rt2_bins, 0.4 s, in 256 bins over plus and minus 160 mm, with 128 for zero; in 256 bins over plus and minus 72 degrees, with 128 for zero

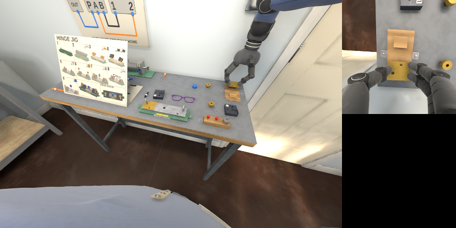R 798 -99 56, 0 0 -100, -11 99 0, 38, tips 0 -29 176, 15 31 178, -15 32 177. Base. Camera 129 26 426, 61 25 -75, 38 -93 0

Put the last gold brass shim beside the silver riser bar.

0 128 128 136 128 128 128 216 128 128 128 128 128 128 128 128 128 128 128 128
